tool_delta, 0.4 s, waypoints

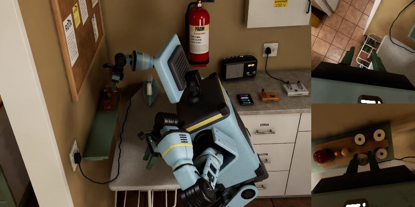R -338 1037 1904, -34 94 1, 1 -1 100, 28. L -89 932 1052, -41 90 -10, -25 0 97, 50. Base. Camera 2095, -3 52 85, 100 6 0

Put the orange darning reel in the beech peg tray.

R497500510500500500472 L500500500500500500500 B500500500
